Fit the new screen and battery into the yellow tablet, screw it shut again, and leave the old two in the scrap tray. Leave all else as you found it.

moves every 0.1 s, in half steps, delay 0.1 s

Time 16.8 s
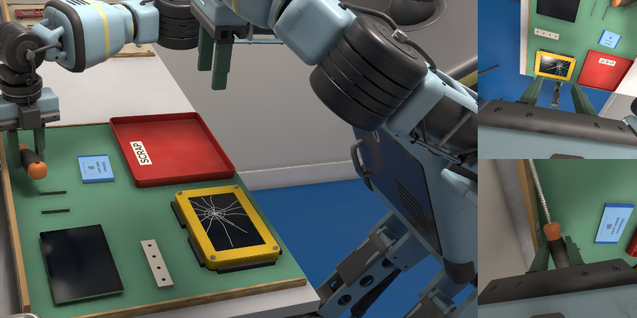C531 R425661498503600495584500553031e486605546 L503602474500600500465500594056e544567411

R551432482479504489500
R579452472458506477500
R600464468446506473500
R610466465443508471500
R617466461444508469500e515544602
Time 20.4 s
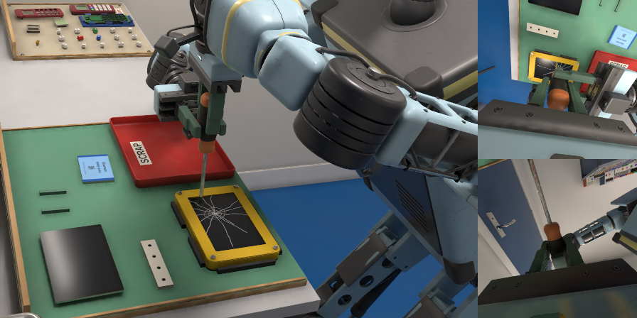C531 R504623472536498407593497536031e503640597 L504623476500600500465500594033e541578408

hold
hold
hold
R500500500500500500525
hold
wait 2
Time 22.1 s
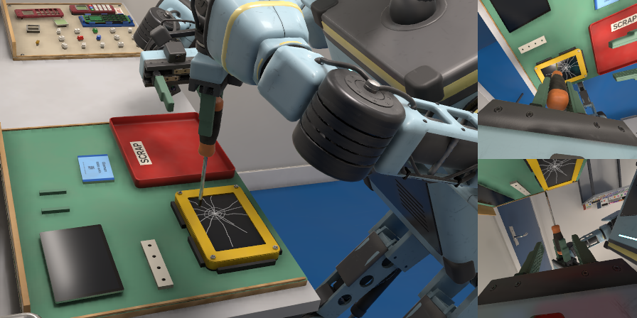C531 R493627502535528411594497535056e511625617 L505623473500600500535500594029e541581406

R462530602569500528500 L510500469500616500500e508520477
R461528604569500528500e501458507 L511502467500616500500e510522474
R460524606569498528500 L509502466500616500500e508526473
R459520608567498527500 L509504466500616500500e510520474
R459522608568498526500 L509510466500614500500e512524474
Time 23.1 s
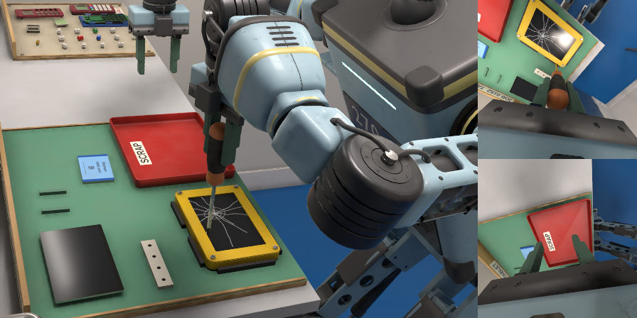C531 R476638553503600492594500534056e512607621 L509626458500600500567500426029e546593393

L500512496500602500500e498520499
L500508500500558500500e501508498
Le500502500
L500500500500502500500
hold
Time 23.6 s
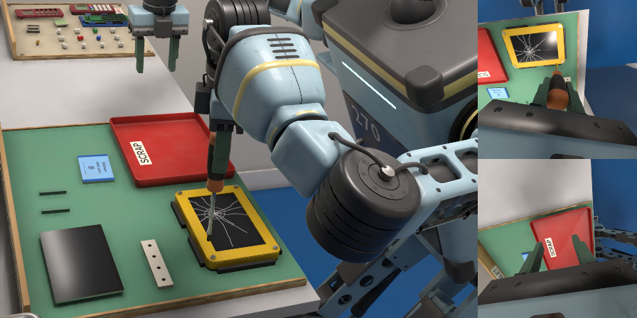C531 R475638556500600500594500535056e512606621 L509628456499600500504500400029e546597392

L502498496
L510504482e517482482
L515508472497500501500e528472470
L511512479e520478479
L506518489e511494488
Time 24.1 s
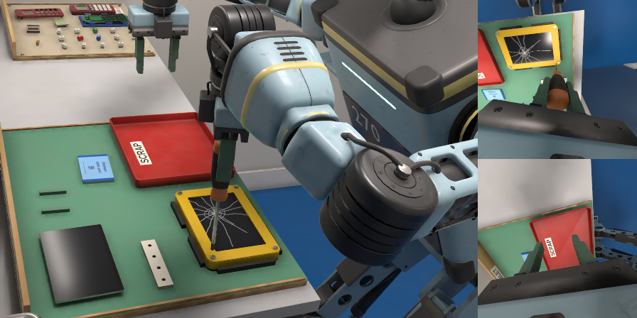C531 R475639556500600500594500535056e512606621 L511630452499600498504498400029e549595389

L499518497e505496496
L500514500500486500500e505480498
R500500500 L500514500500440500500e508464498
L500514500500398500500e506472501
L500514500499382497500e504482502
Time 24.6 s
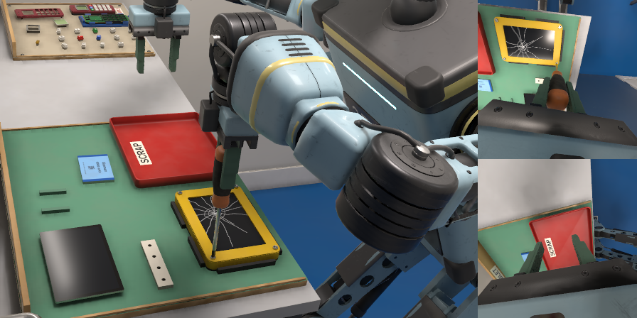C531 R475639556500600500594500535056e511607621 L512632452499600498533499405029e552589387

L500512500499380497500e504484500
L502512501498378499500
L502512501498378499500
L500512500501378498500e504486500
L500512500501380498500e504486500
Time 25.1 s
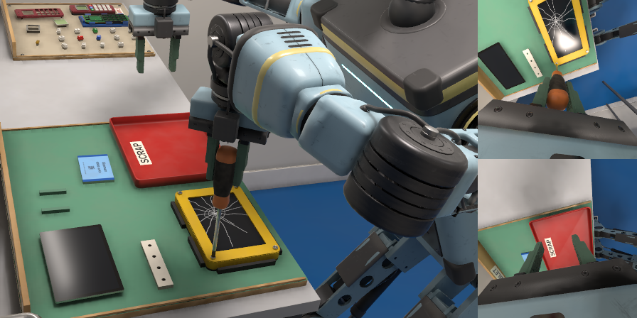C531 R475638556500600500594500535056e511607621 L512632452500600499599499487029e553584387

L502512501499386497500e504486500
L502512501499392497500e500500500
L500512500501390498500e500502500
L500512500502384496500e503496499
L500512500501380498500e506484501
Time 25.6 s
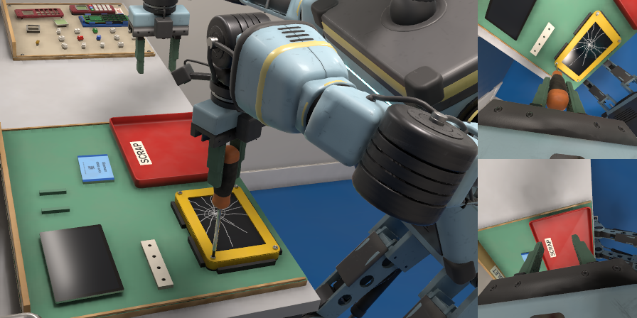C531 R475639556500600500594500535056e511607621 L512632452500600500560499580029e554580387

L501512503501378498500e506484501
L501512503501378498500e506484501
L499512502501380498500e505482503
L499512502501378498500e506478506
L499512502503378499500e508482502
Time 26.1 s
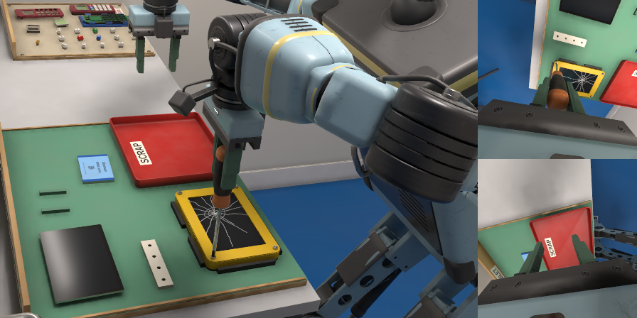C531 R475638556500600500594500535056e512607621 L511632452499600501454499589029e556574388

L499512502503378499500e507482504
L499512502503384499500e508478507
L499512502503424499500
L499512502502470501500
hold
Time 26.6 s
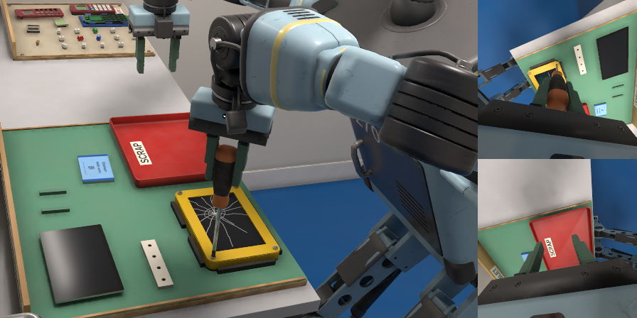C531 R475639556500600500594500535056e511607621 L511632452499600500402499520029e558567390

L499512502
L499510502
L499500502
L499490502503504499500
L498488504503544499500
L501492503502590501500
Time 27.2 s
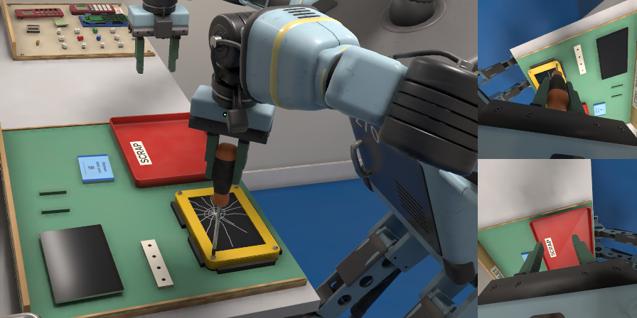C531 R475639556500600500594500535056e511607621 L511630452499600501403498524029e559567390

L500498500500614500500e493522492
L500500500500620500500
L499500502502620501500
L502502501502620501500e492526493
L503500499500620500500
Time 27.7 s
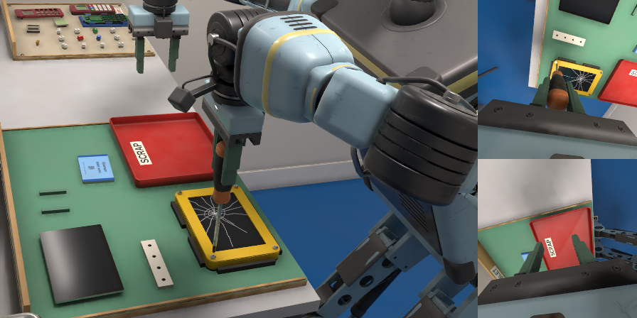C531 R475639556500600500594500535056e511607621 L511630452500600502474498596029e556574387

L503500499499620502500
L500502500500622500500e492522498
L500500500500620500500
L500500500500620500500
L500500500502620501500e493518501
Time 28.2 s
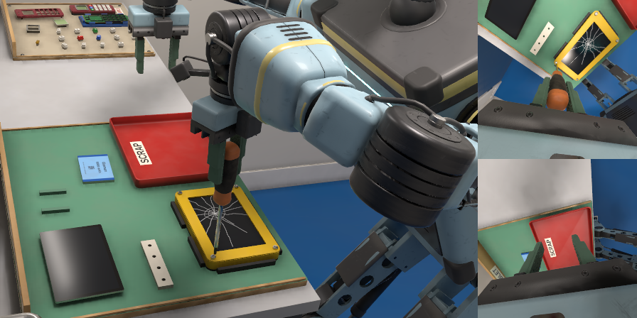C531 R475639556500600500594500535056e511607621 L512630452502600500576499565029e554580387

L501500498502618501500
L501500498502620501500
L501500498500622500500e496514500
L500500500500620500500
L500498500500620500500
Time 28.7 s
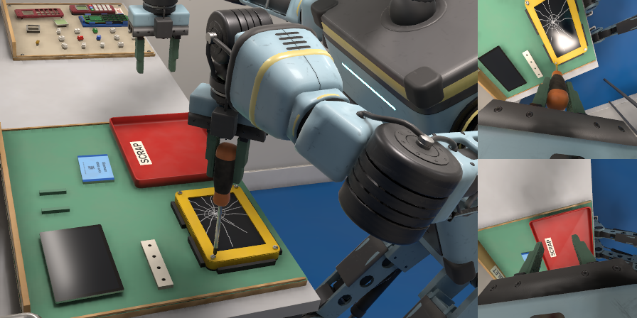C531 R475639556500600500594500535056e511607621 L512630452501600499592498460029e552586387

L500500500502620501500e496518500
L498500499502620501500
L498500499500614500500e499512497
L500500500500574500500
L500500500500530500500
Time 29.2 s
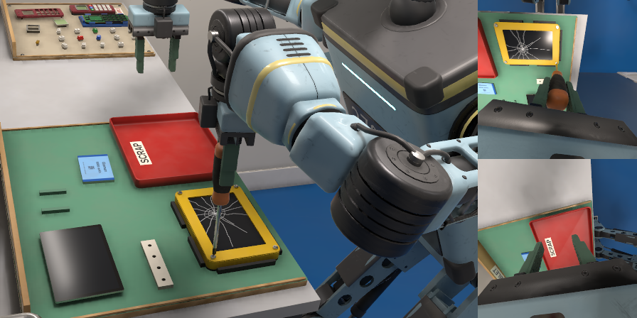C531 R475638556500600500594500535056e511607621 L512630451500600498510498400029e551590387

hold
hold
L496494511
L491490520
L491492525
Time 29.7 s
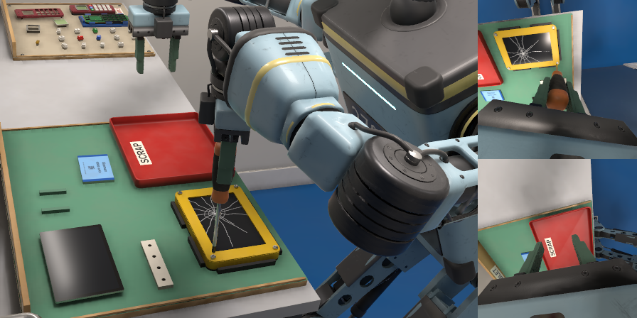C531 R475639556500600500594500535056e511607621 L511629453500600498503498400029e550590388

L490498522
L495500513
hold
hold
hold
hold
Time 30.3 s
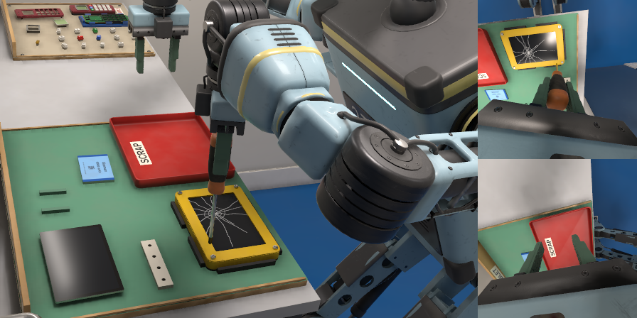C531 R475639556500600500594500535056e511607621 L510629457500600498504498400029e548590391

L507504483
L513508468
L511510472502500501500
L505512487
L502516496
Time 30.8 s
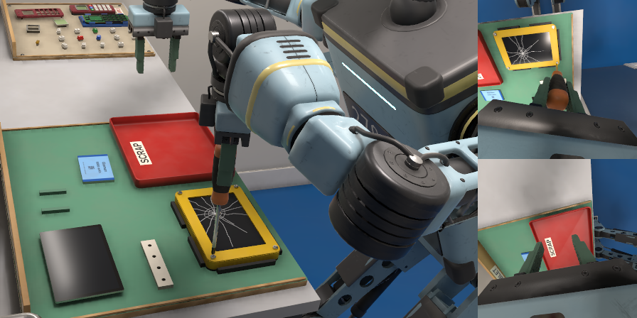C531 R475639556500600500594500535056e512607621 L512631452499600499504499400029e551591387

L500516500498492499500e505492496
Re500500500 L500516500498450499500e507470499
L500516500500404500500e507474499
L501516498501384498500e504484502
L500514500499378497500e505484498
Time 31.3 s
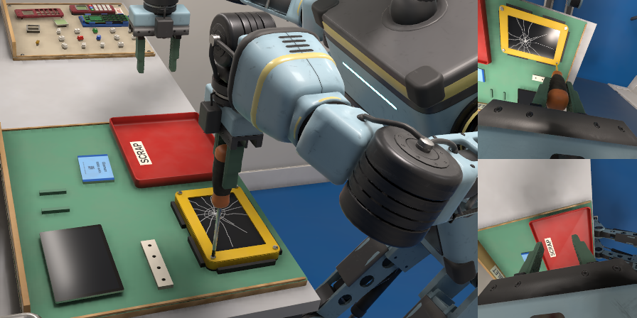C531 R475639556500600500594500535056e512607621 L512631452499600498549499413029e552587387

L500514500499378497500
L502514501499378497500
L502514501499380497500e505488498
L502514501501380498500e506482501
L500514500501382498500e502494501
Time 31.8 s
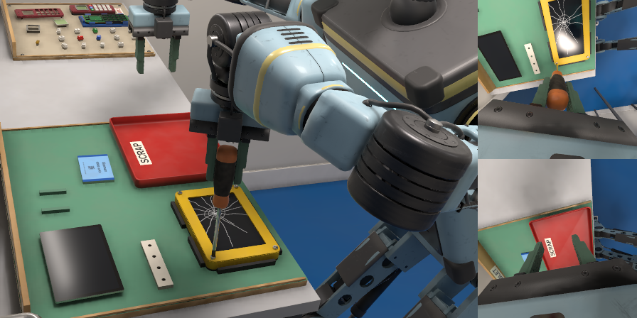C531 R475639556500600500594500535056e511607621 L512631452501600499600499494029e553582387

L500514500501386498500e501502498
L500514500501386498500e503496499
L500514500501382498500e504490500
L500514500501378498500e506484501
L500514500501378498500e506484501
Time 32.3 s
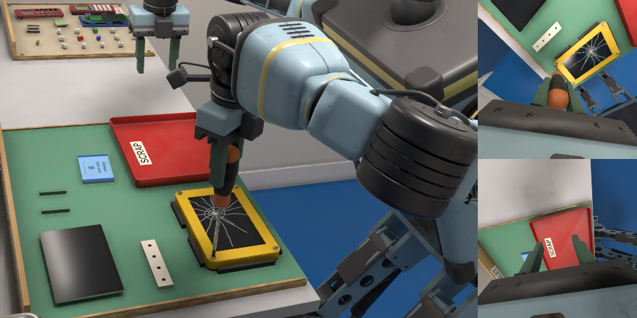C531 R475639556500600500594500535056e511607621 L512631452500600500543499590029e555578387

L499514502501378498500e506484501
L499514502501378498500e508480502
L499514502501378498500e507480504
L500514500501380498500e507482504
L500514500503378499500e509478505
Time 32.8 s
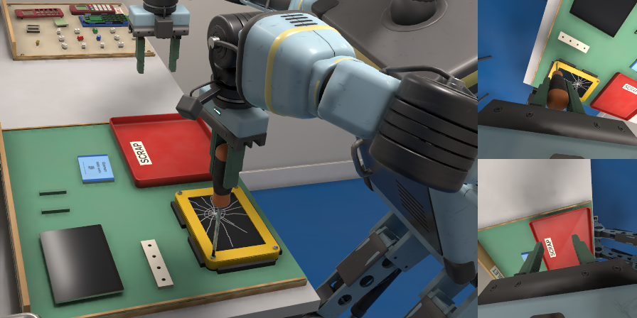C531 R475639556500600500594500535056e511607621 L511631452499600500437499578029e557571389

L500514500502382501500
L501514503502418501500
L499514502503466499500
L499514502503492499500
hold
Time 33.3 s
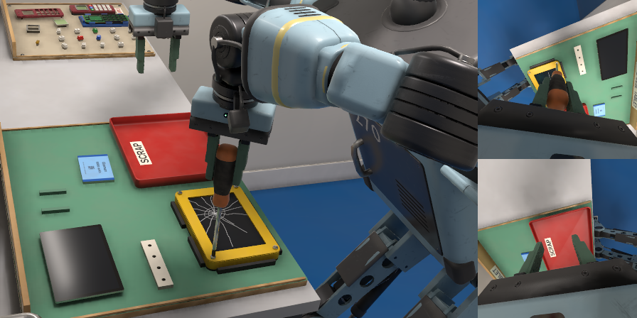C531 R475639556500600500594500535056e511607621 L511631452499600500402499519029e559566390

hold
L499502502
L499490502503508499500
L499488502503550499500
L500494500500594500500e495518493
L500500500500616500500
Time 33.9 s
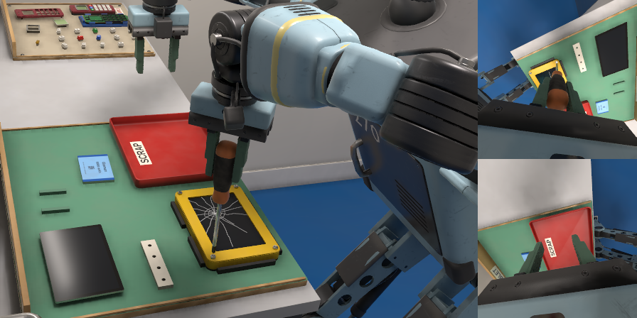C531 R475639556500600500594500535056e511607621 L511630452499600501406498534029e558567389

L500500500500620500500
L500500500502620501500e492526493
L500500500502620501500
L502500501500618500500
L502500501500620500500e493520496
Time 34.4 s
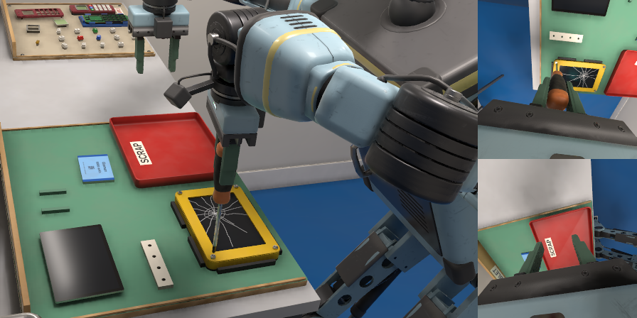C531 R475639556500600500594500535056e511607621 L511630452500600502487498599029e556575387

L500500500500620500500
L501500498500620500500
L500500500502620501500e494518499
L500500500502618501500
L503500499500618500500
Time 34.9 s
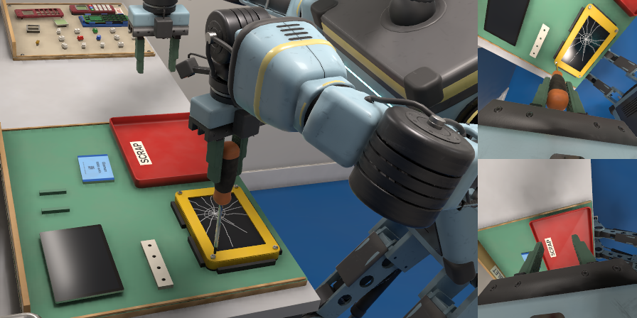C531 R475639556500600500594500535056e511607621 L512630452502600500584498554029e554581387

L501500498500620500500e494520499
L498500499502620501500
L500500500502620501500e495514502
L500502500500620500500
L500500500500620500500
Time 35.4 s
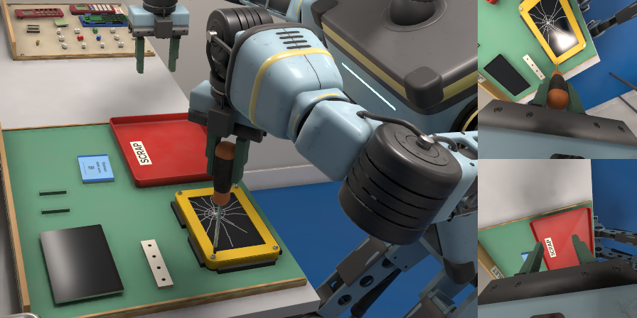C531 R475639556500600500594500535056e511607621 L512630452501600499586499449029e552586387

L500500500502620501500e496516498
L500500500502612501500
L500500500500570500500
L500500500500526500500
hold
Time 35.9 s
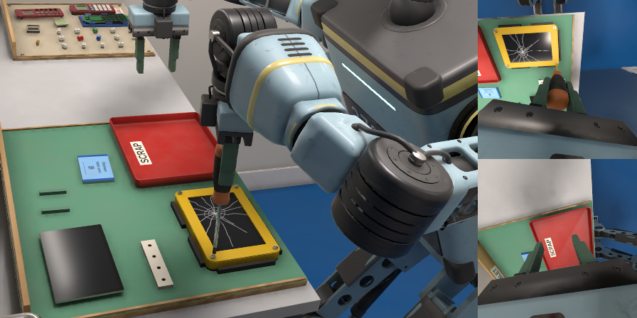C531 R475639556500600500594500535056e511607621 L512630452500600498506498400029e551590387

hold
L495494509
L492490519
L491492525
L490498522
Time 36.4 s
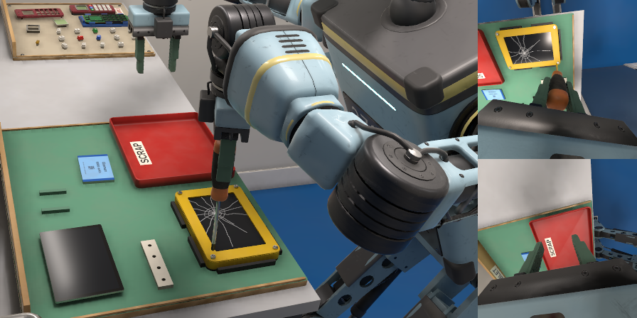C531 R475639556500600500594500535056e511607621 L511629453499600499504499400029e550590389

L492500514
hold
hold
hold
L509504484
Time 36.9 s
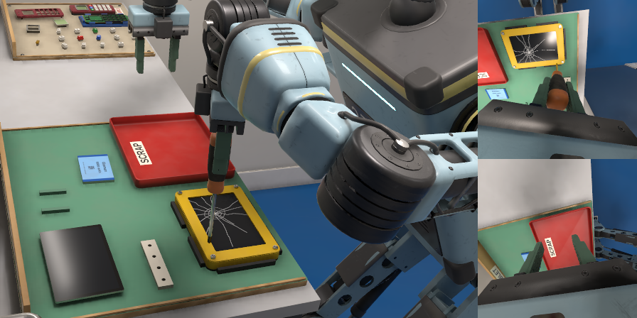C531 R475639556500600500594500535056e511607621 L509629457499600499504499400029e548589391

L514508471e521502475
L512512474e520502477
L505514487
L502516496
L500516500500492500500
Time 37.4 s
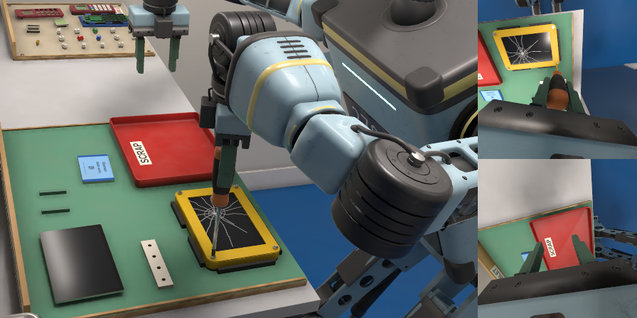C531 R475639556500600500594500535056e512607621 L512631452499600498504498400029e551590387

L500516500500450500500
L500516500501406498500
L500516500501384498500e505492496
L502516501501378498500e504488497
L502516501500378500500e502492501
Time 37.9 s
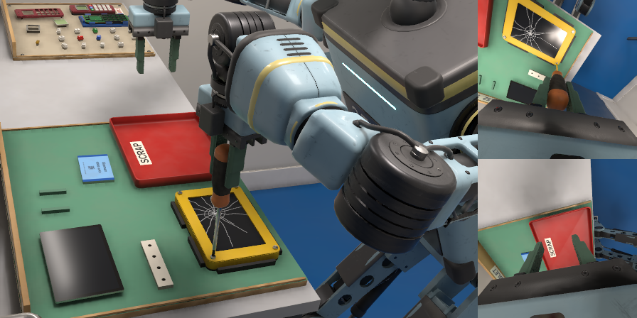C531 R475639556500600500594500535056e511607621 L512631452500600499567499425029e551589387

Re500496500 L502514501499380497500e503490499
L500514500501378498500e504486500
L500514500501378498500e505488498
L502514501501378498500e504488500
L501514503501378498500
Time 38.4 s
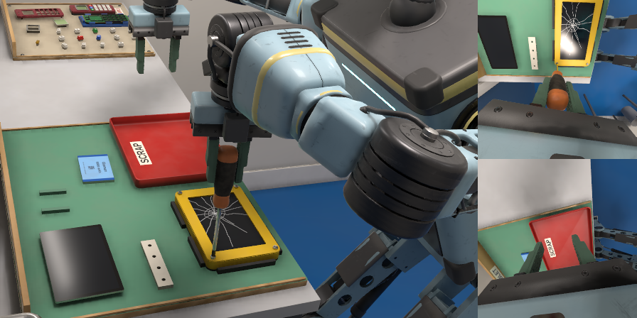C531 R475639556500600500594500535056e511607621 L512632452500600499596500528029e553584387

L499514502502378496500
L499514502502380496500e505488498
L502514501501380498500e507482499
L501514503501378498500e506482501
L501514503503378499500e507486499
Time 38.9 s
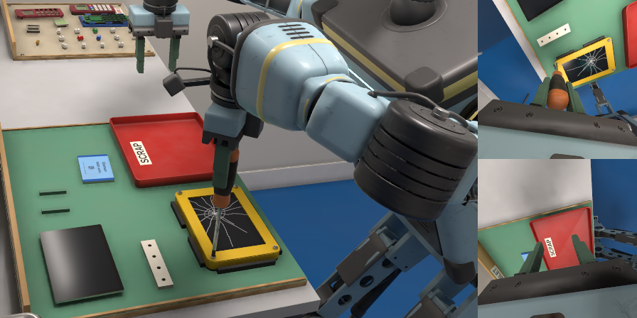C531 R475638556500600500594500535056e511606621 L512632452500600500517500599029e554579387

L499514502503378499500e507486499
L499514502503380499500e507486499
L499514502503380499500e508480502
L499514502503380499500
L499514502503388499500
